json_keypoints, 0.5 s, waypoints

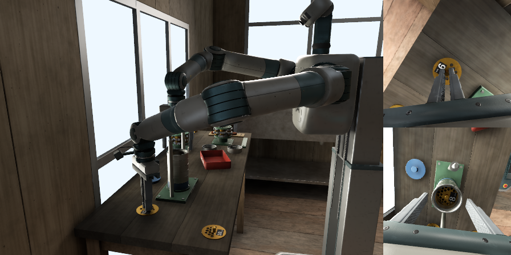R 602 141 991, 0 0 -100, -100 8 0, 100. L 660 368 845, 0 0 -100, 65 -76 0, 11. Base. Camera 353 1205 1323, 17 -96 -23, -98 -17 -1
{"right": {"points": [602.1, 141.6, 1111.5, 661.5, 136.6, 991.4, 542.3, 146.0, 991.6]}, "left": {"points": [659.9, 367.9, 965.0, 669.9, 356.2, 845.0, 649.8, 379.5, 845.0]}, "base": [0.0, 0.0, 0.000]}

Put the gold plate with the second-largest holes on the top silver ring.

{"right": {"points": [592.9, 77.1, 1220.8, 655.6, 72.0, 1100.9, 530.4, 82.0, 1100.7]}, "left": {"points": [672.1, 270.2, 1066.3, 678.8, 262.9, 946.3, 665.5, 278.3, 946.3]}, "base": [-0.2, -0.1, 0.000]}
